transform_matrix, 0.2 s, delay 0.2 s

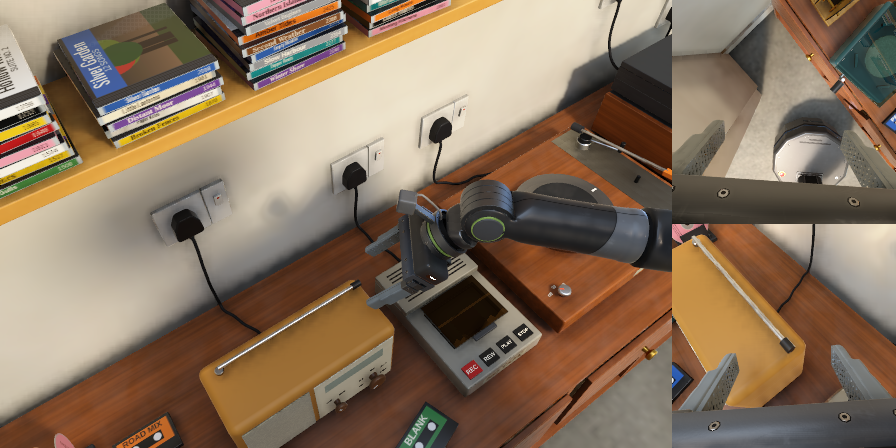R 586 -382 932, 69 13 -71, 18 -98 -1, 87. L 642 234 1059, 0 0 -100, 0 -100 0, 110. Camera 525 70 1630, 16 -61 -78, -98 -19 -5
right matrix: 0.701 0.178 0.691 0.586 0.122 -0.984 0.129 -0.382 0.702 -0.006 -0.712 0.932; gripper: 0.087
left matrix: 1.000 -0.001 -0.001 0.642 -0.001 -1.000 0.002 0.234 -0.001 -0.002 -1.000 1.059; gripper: 0.110

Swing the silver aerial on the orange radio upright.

right matrix: 0.701 0.179 0.690 0.614 0.126 -0.984 0.127 -0.381 0.702 -0.002 -0.712 0.907; gripper: 0.037
left matrix: 1.000 -0.001 0.000 0.642 -0.001 -1.000 0.001 0.234 0.000 -0.001 -1.000 1.059
